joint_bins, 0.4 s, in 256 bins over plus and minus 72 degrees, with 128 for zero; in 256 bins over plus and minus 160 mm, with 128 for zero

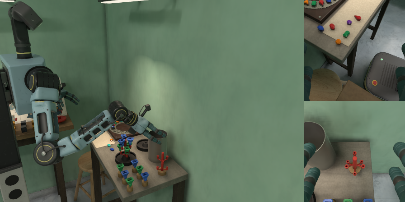R joints -17 26 40 125 42 -73 84, 445 -485 238, 76 -11 -64, -15 -99 0, 95, tips 19 -55 131, 19 56 132, -19 56 132, -19 -56 132. L joints -34 26 34 122 -88 89 -164, 312 282 157, 28 -76 -59, -93 -37 5, 112, tips 19 66 131, 19 -66 131, -19 -66 131, -19 66 131. Torso joints 830. Base. Camera -127 -1200 741, 57 74 -36, 80 -61 2

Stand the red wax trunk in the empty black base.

135 125 115 107 121 147 121 148 128 140 128 128 116 128 128 116 128 128 140 128 128 128 128 128 128 128 128 255 128 128 128 128 128 128 128 128 128 128 128 128 128 128 128 128
